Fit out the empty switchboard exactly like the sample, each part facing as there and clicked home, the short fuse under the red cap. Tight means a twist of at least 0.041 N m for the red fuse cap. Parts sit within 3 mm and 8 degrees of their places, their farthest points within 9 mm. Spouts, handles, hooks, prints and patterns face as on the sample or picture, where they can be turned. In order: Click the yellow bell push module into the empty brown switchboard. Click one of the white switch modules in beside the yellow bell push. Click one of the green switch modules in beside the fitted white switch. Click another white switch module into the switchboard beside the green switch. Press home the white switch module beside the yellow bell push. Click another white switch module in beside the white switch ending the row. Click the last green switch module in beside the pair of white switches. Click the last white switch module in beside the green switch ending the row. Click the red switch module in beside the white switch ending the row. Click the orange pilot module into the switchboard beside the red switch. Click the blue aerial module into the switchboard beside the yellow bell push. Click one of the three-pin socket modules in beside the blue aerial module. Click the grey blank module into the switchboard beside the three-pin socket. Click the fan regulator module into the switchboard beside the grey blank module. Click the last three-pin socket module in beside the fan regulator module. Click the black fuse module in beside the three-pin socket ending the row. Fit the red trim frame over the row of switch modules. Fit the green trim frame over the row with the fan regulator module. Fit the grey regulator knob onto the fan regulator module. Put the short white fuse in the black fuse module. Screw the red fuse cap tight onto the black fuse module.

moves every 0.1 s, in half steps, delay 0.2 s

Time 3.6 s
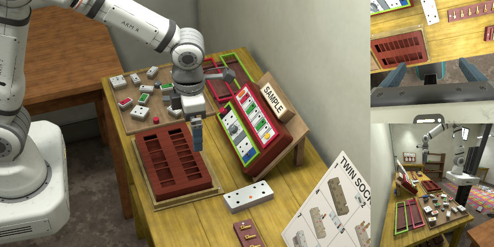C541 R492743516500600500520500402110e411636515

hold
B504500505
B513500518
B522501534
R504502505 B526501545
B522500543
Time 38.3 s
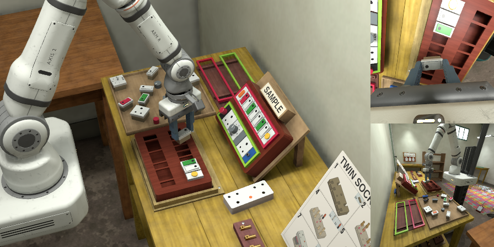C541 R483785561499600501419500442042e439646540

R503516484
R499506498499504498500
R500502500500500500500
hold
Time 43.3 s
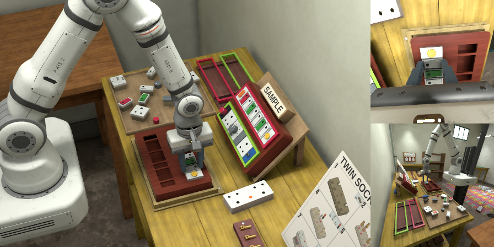C541 R488796541500600499405499470037e451652532

hold
R504502501
hold
hold
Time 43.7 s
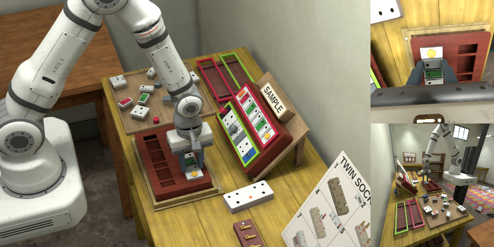C541 R488796541500600499405500470037e451652532

hold
hold
R498504501
R498502501
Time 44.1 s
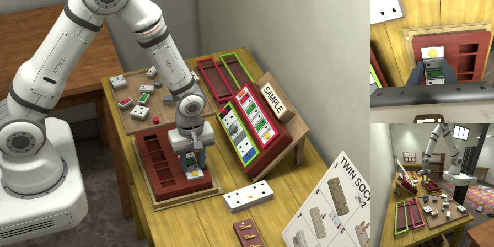C541 R489796541499600499405499470037e451652532

R498500501
R500498500
R500490500
R500480500502500499500
R497474503
R495474510502498499522
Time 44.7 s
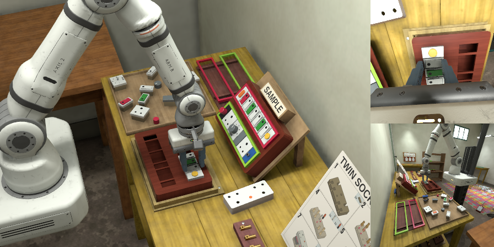C541 R489795541499600499405499470037e450652532

R488480540500492500500
R478490579500484500500
R468498614500478500500
R463500632500474500500
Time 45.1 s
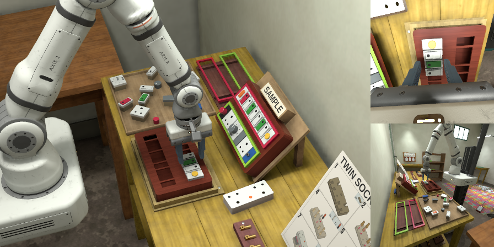C541 R487790546500600500406500466052e446649533

R460500640500474500500
R458500642501472502500
R457500645503472501500
R459500644503472501500
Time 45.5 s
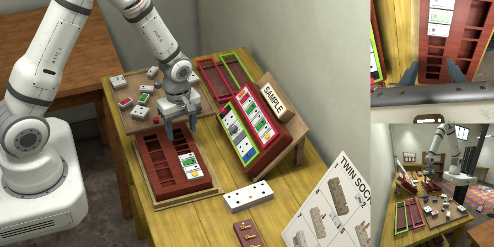C541 R480790572500600499413500451059e442649546

R459500644502472499500
R459500644500472500500
R459500644502472499500
R459498644503472501500
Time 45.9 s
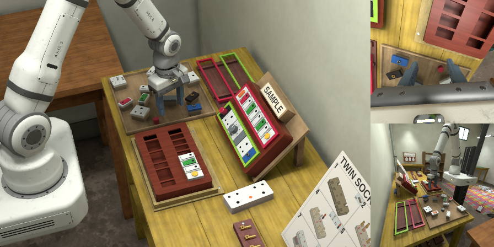C541 R473790601500600499424500435059e436653561

R458500642503472501500
R458500642501472502500
R458502642500474500500
R458502642502474499500
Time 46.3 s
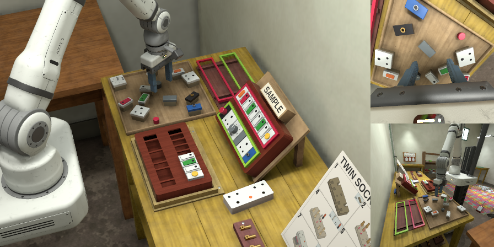C541 R465790629500600500438500421059e431660576

R463514626502476499500
R471530604503480501500
R482536567501486502500
R492528532
